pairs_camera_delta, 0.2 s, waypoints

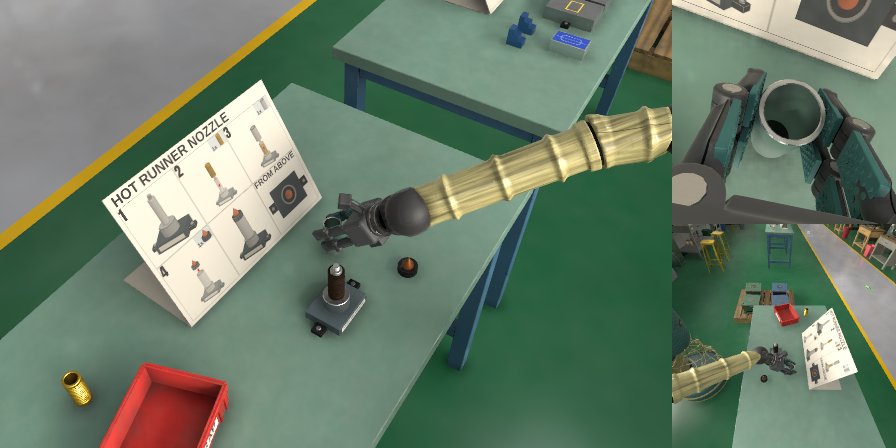R -8 16 1325, -60 16 78, 54 -64 55, 39. Camera 1067, 0 -66 -75

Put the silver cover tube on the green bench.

position x=+0 y=+3 z=+3 rotation rx=+0.1 ry=+0.0 rz=+0.0 grip=+26
